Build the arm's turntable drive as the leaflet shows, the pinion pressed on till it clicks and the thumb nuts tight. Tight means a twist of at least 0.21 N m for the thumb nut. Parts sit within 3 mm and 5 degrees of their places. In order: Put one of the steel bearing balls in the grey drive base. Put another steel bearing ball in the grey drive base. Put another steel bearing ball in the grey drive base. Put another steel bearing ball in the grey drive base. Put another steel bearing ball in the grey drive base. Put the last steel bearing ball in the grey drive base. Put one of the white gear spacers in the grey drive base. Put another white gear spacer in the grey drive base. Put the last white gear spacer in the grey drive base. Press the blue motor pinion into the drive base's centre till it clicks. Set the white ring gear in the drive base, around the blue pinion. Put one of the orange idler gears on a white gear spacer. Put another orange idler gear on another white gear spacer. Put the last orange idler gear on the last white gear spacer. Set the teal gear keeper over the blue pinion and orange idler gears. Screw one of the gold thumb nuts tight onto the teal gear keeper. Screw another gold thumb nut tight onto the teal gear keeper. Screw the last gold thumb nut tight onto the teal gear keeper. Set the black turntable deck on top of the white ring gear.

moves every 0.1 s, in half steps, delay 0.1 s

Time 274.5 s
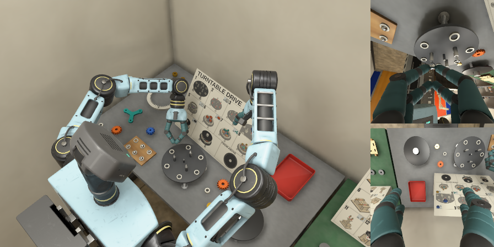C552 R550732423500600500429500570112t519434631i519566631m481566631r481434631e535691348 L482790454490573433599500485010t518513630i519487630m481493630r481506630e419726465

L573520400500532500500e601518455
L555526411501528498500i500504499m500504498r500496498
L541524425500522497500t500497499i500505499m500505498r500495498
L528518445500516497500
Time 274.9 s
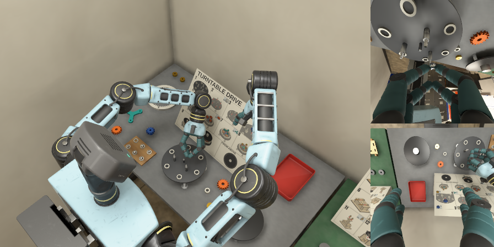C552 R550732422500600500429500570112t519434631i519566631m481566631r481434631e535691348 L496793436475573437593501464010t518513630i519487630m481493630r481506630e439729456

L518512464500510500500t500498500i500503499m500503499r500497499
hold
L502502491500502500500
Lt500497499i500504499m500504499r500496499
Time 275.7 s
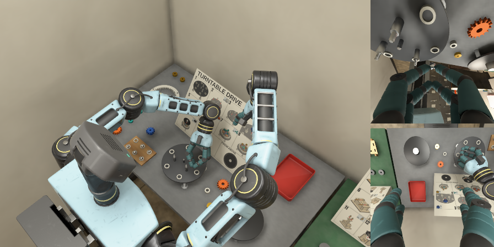C552 R550732422500600500429500570112t519434631i519566631m481566631r481434631e535691348 L500795430471573438591500458010t518513631i519487631m481493631r481506631e443731454

L496500499
hold
hold
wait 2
B499498500
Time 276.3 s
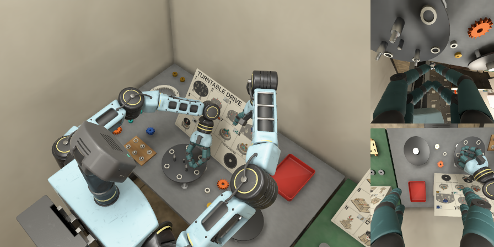C552 R550732422500600500429500570112t519434631i519566631m481566631r481434631e535691348 L499795430471573438591500458010t518513631i519487631m481493631r481506631e442731454

B496494499
B495492499
B497494499
hold
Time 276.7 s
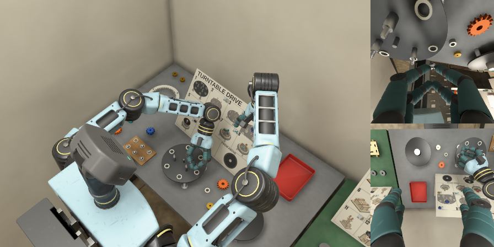C552 R551732419500600500429500570112t519434631i519566631m481566631r481434631e535691346 L500795427471573438591500458010t518513631i519487631m481493631r481506631e443731452

hold
hold
hold
hold
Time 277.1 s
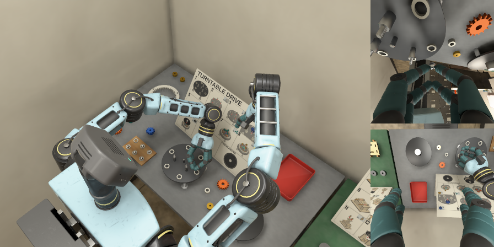C552 R551732420500600500429500571112t519434631i519566631m481566631r481434631e535691345 L500795427471573438591500458010t518513631i519487631m481493631r481506631e444731451

hold
hold
hold
hold
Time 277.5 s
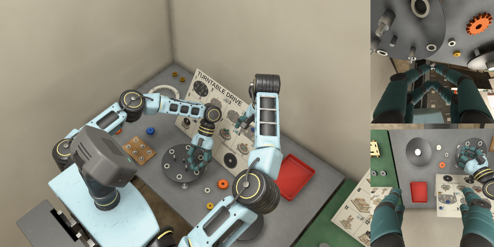C552 R551732419500600500429500571112t519434631i519566631m481566631r481434631e535691345 L500795427471573438591500458010t518513631i519487631m481493631r481506631e444731451

hold
hold
L497494498
L498488499
L498482499
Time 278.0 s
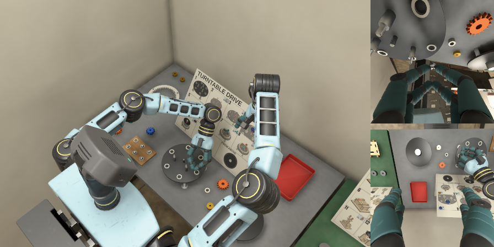C552 R551732419500600500429500571112t519434631i519566631m481566631r481434631e535691345 L500795427471573438591500458010t518513631i519487631m481493631r481506631e443731451

L498482499
hold
L497498498
L496510499
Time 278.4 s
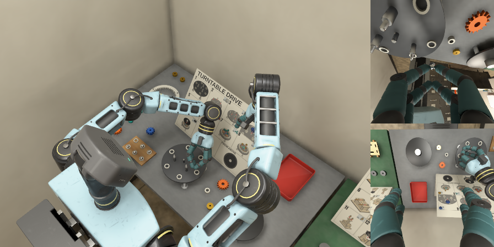C552 R551732419500600500429500571112t519434631i519566631m481566631r481434631e535691345 L500792427471573438591500458010t518513631i519487631m481493631r481506631e443730451

L496520499
L497520498
L498516499
L498508499
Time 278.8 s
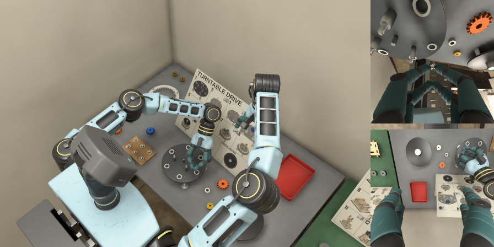C552 R551732419500600500429500571112t519434631i519566631m481566631r481434631e535691345 L500795427471573438591500458010t518513631i519487631m481493631r481506631e443731451

hold
hold
hold
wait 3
L496508499
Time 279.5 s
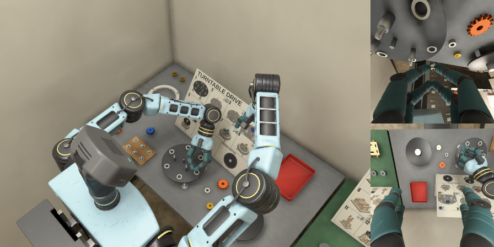C552 R551732419500600500429500571112t519434631i519566631m481566631r481434631e535691345 L500796427471573438591500458010t518513631i519487631m481493631r481506631e443732451

L496516499500498500500
L496526499
L497532498
L497532498
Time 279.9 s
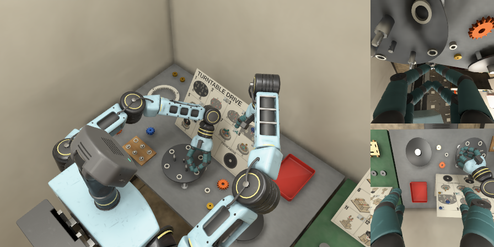C552 R551732419500600500429500571112t519434631i519566631m481566631r481434631e535691345 L500800427471573438591500458010t518513631i519487631m481493631r481506631e444734451

L498528499
L497522498
L498518499501500498500
L498512499
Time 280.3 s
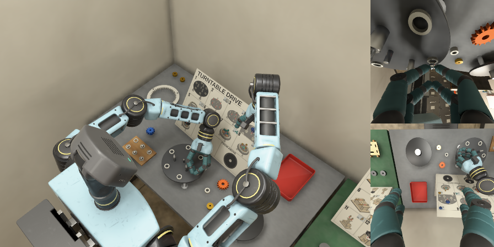C552 R551732419500600500429500571112t519434631i519566631m481566631r481434631e535691345 L500804427472573438591500459010t518513631i519487631m481493631r481506631e444736450

L498510499
hold
hold
hold
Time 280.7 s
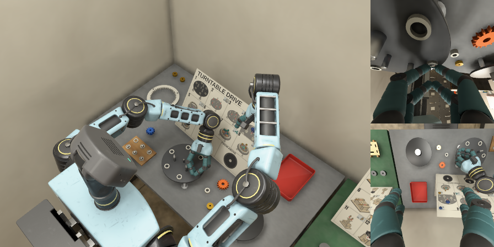C552 R551732419500600500429500571112t519434631i519566631m481566631r481434631e535691345 L500805427472573438591500459010t518513631i519487631m481493631r481506631e445737449

Lt500498500m500503499r500497499
Lt500499500i500501500m500501500r500499500
Lt500501500i500499500m500499500r500501500
Lt500503500i500497500m500497500r500503500
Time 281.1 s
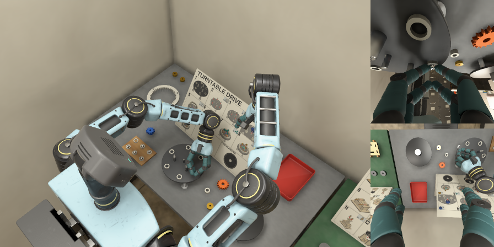C552 R551732419500600500429500571112t519434631i519566631m481566631r481434631e535691345 L500805427472573438591500459011t518513631i519486631m481493631r481507631e445737449

Li500497500
hold
Lt500501500
Li500500499m500499500r500501500
L497498498i500501500
L497496498t500499500m500495500r500505500
L497492498
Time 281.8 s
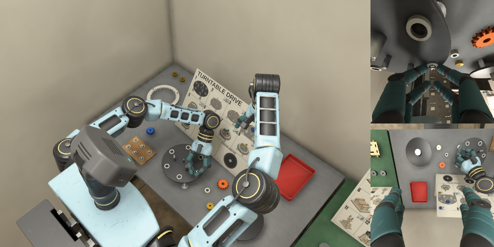C552 R551732419500600500429500571112t519434631i519566631m481566631r481434631e535691345 L500806427472573438591500459016t518516631i519484631m481490631r481510631e444737449

L498484499
L496474502500498500500r500502500
L484466518500492500500
L468460538500486500500e457472532
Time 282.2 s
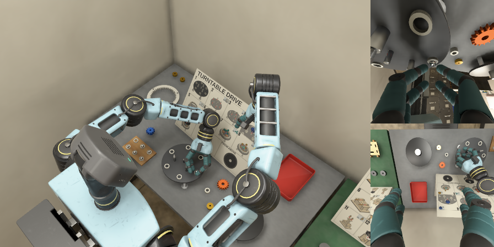C552 R551732419500600500429500571112t519434631i519566631m481566631r481434631e535691345 L500803427472573438591500459014t518515631i519485631m481485631r481514631e444736450

L447452565500476500500e429464546
L432448584500470500500e413464549
L417452590498466499500e396470548
L404462590497466500500e384472538
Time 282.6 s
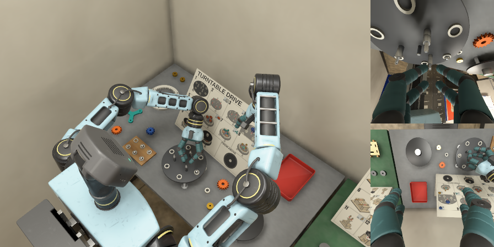C552 R551732419500600500429500571112t519434631i519566631m481566631r481434631e536691345 L492795439482574435596500472014t518515631i519485631m481485631r481515631e433730458

L390478579499466502500
L380496569499466502500
L374514554499466502500
L370526546499466502500
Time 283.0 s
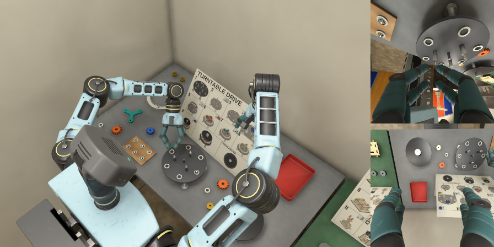C552 R551732419500600500429500571112t519434631i519566631m481566631r481434631e536691345 L474792453495573432600499493014t518515631i519485631m481485631r481515631e411726464

L368536539500466500500
L369538534500466500500
L368540532499464502500
L371538531499466502500
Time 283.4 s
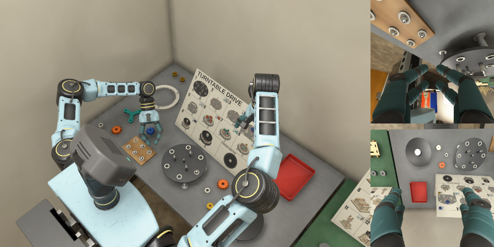C552 R551732419500600500429500571112t519434631i519566631m481566631r481434631e536691345 L452798460510573433599499513014t518515631i519485631m481485631r481515631e388728463

L377538531499468502500
L387534528502470501500
L406532523502474501500
L429530516502480501500
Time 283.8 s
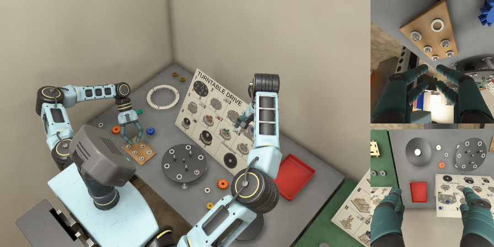C552 R551732419500600500429500571112t519434631i519566631m481566631r481434631e536691345 L432804466523573436595499532014t518515631i519485631m481485631r481515631e370729457

L457526509
L479522504499494502500
L493514499
L500508497
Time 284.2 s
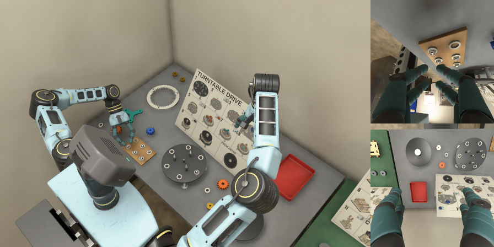C552 R551732419500600500429500571112t519434631i519566631m481566631r481434631e536691345 L425809469527573437592500539014t518515631i519485631m481485631r481515631e365730454

hold
hold
hold
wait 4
L502496497
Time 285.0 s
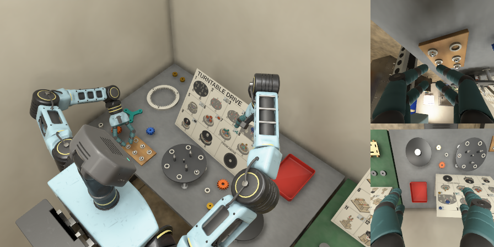C552 R551732419500600500429500571112t519434631i519566631m481566631r481434631e536691345 L425810469527573437592500539014t518515631i519485631m481485631r481515631e366730454

hold
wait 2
L500504497
L500510497
L500522497
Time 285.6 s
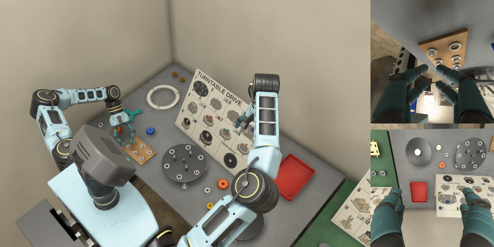C552 R551732419500600500429500571112t519434631i519566631m481566631r481434631e536691345 L426810469527573437592500539014t518515631i519485631m481485631r481515631e366730454

L501530498
L501532498503502500500
L500530497e519502512
L500522497
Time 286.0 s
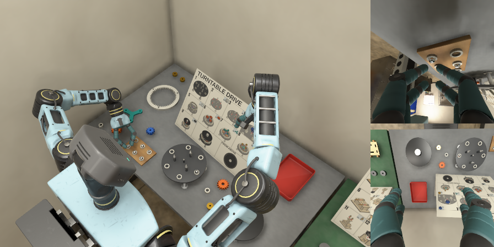C552 R551732419500600500429500571112t519434631i519566631m481566631r481434631e536691345 L426814469527573437592500539014t518515631i519485631m481485631r481515631e368732455

L500514497
L500508497
L500504497
hold
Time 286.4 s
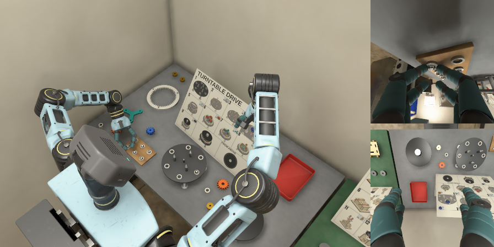C552 R551732419500600500429500571112t519434631i519566631m481566631r481434631e536691345 L426817468526573437592500539014t518515631i519485631m481485631r481515631e370732456

hold
Lt500495500m500505500r500495500
hold
Lt501500500m500505500r500495500
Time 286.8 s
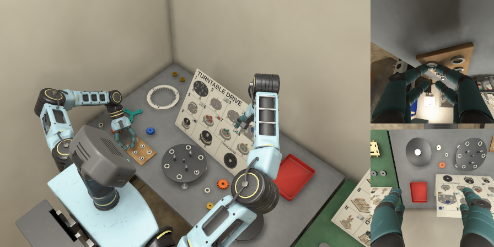C552 R551732419500600500429500571112t519434631i519566631m481566631r481434631e535691346 L426817469526574438592500539013t518513632i519484631m481488631r481512631e370732456

Lm500505500r500495500
Lm500505500r500495500
Lm500505500r500495500
Lt500497499i500503499m500503498r500497498
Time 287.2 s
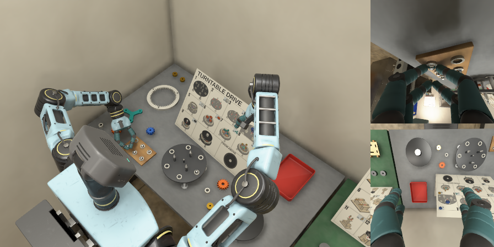C552 R551732419500600500429500571112t519434631i519566631m481566631r481434631e535691346 L426817468526574438592500538013t519514631i519485631m481493631r481507631e370732456

Lt500495498i500506498m500505497r500495497
hold
Li500507498r500495498
Lm500505498r500495498
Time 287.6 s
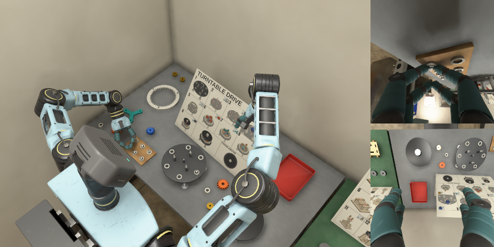C552 R551732419500600500429500571112t519434631i519566631m481566631r481434631e535691346 L426817468526574438592500539011t518512630i519485630m481494630r481506630e370732456

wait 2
L500502497
hold
L500500497
hold
L500498497
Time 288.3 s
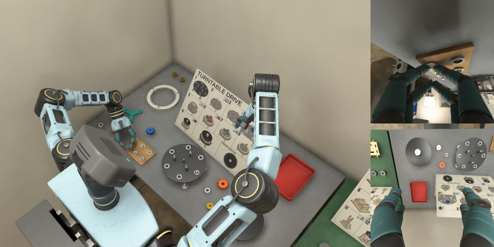C552 R551732419500600500429500571112t519434631i519566631m481566631r481434631e535691346 L426817468526574438592500538010t518512630i519486630m481494630r481506630e370732456

hold
L500496497
L500492497
L500486497
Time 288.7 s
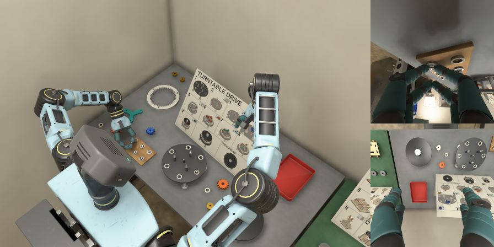C552 R551732419500600500429500571112t519434631i519566631m481566631r481434631e535691345 L426817468526574438592500538010t518512630i519486630m481494630r481506630e370731456

L500480497t500498500i500503499m500503499r500497499
L500478497
L501482498
L501488498t500497499
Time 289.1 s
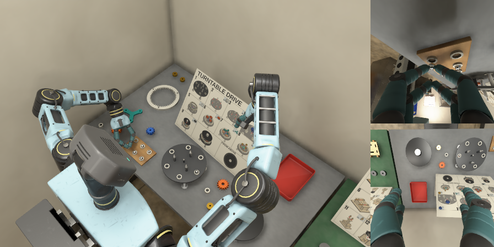C552 R551732419500600500429500571112t519434631i519566631m481566631r481434631e535691345 L426814468526574438592499539010t518512631i519486630m481493631r481507631e368731455

hold
hold
hold
L500494497
L500488497
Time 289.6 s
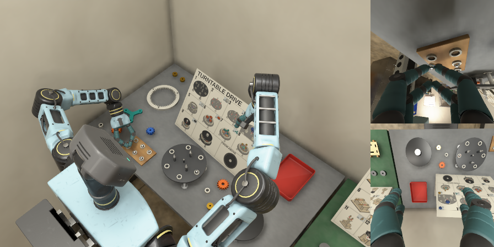C552 R551732419500600500429500571112t519434631i519566631m481566631r481434631e535691345 L426813469526574438592500539010t518512631i519486630m481493631r481507631e368731455

L502478494500502500500
L506472492500506500500
L518470486500512500500
L531470476500518500500
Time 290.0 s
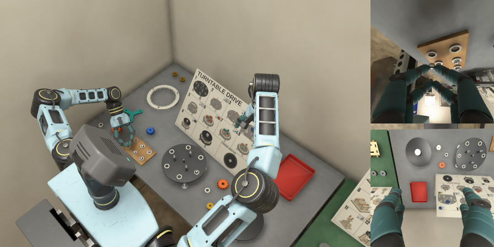C552 R551732419500600500429500571112t519434631i519566631m481566631r481434631e535691345 L426811468526574437593500538010t518512631i519486630m481493631r481507631e367730455

L544470466500524500500
L555468459498528499500
L561466454500534500500
L568464449500536500500
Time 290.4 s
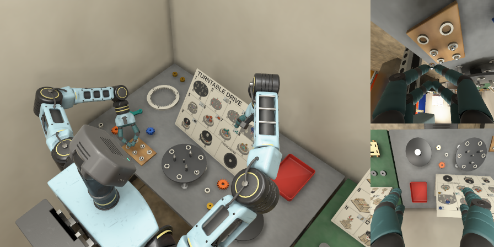C552 R551732419500600500429500571112t519434631i519566631m481566631r481434631e535691345 L432806463518574435597500526010t518512631i519486630m481493631r481507631e370729456

L572466447499538502500e567488532
L573470446499538502500e575490531
L573478446498538499500e583492530
L574484444498536499500e584494525
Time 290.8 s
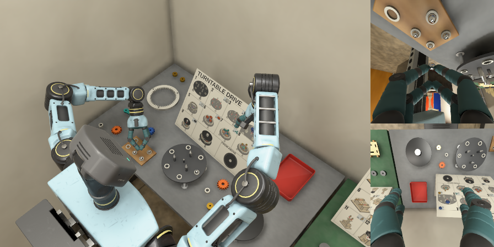C552 R551732419500600500429500571112t519434631i519566631m481566631r481434631e535691345 L443800455502573432600500504010t518512631i519486630m481493631r481507631e380728461

L574490444498536499500e592494522
L574496444500536500500e599500517
L569500447500534500500
L564504451501530498500
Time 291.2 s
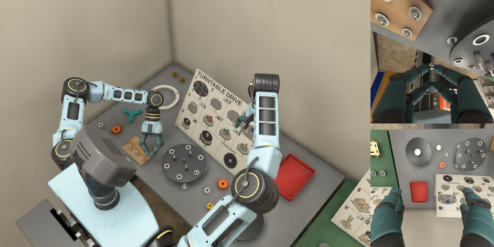C552 R551732419500600500429500571112t519434631i519566631m481566631r481434631e535691345 L456798446487573433598500482010t518512631i519486630m481493631r481507631e395727464

L556504458501526498500
L548506461501524498500
L537508468500520500500
L530510475500516500500
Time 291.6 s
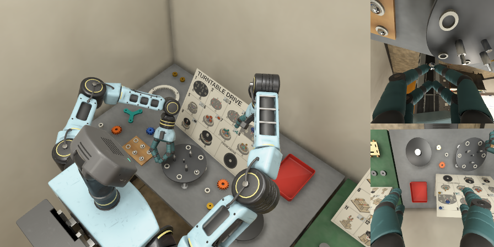C552 R551732419500600500429500571112t519434631i519566631m481566631r481434631e535691345 L466799437475573436593500464010t518512631i519486630m481493631r481507631e411729464

L518516484
L509522492
L502522497501502498500
L500520497
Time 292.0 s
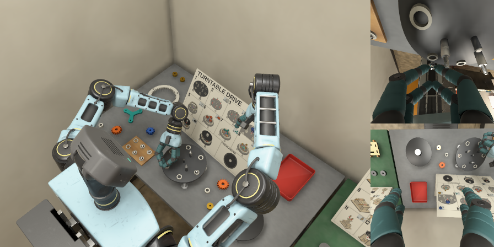C552 R551732419500600500429500571112t519434631i519566631m481566631r481434631e535691345 L469802435471573438591501459010t518512631i519486630m481493631r481507631e415730464

L500516497
L498510499
L498506499
hold
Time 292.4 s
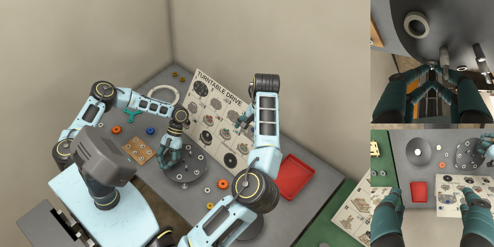C552 R551732419500600500429500571112t519434631i519566631m481566631r481434631e535691345 L469805435471573438591500458010t518512631i519486630m481493631r481507631e416732463

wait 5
L498500499
hold
hold
Lt500499499i500502499m500502499r500498499
Lt501500500i500499500m500501500r500501500
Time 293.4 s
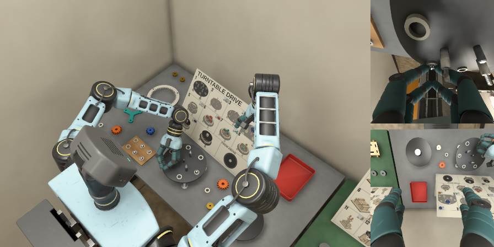C552 R551732419500600500429500571112t519434631i519566631m481566631r481434631e535691345 L469806435471573438591500458010t518512631i519486630m481493631r481507631e416732463

Lt500502500i500498500m500498500r500502500
Lt500503500i500497500m500497500r500503500
hold
hold
